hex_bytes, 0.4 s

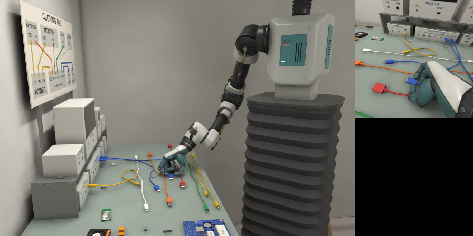R -24 471 1062, -1 86 -51, -100 0 2, 8, tips 18 32 106, 18 66 108, 6 45 63, -10 43 56, -22 42 51. Base. Camera 470, 0 21 98, 100 0 0

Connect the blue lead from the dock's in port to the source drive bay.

7FF7FE809800800800E208007E28018008008008007F78688017EA8428027F0847800800800
